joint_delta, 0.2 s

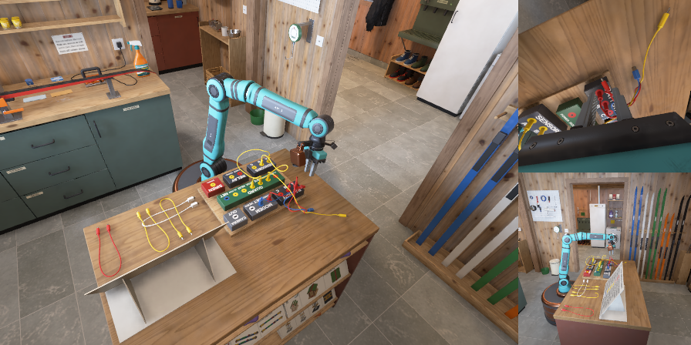R joints -41 6 89 -11 83 120, 593 405 145, 15 -13 -98, 97 23 12, 29. Base. Camera 1442 -65 979, -71 20 -67, 23 97 4

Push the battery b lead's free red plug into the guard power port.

R506501520501477513500 B500500500
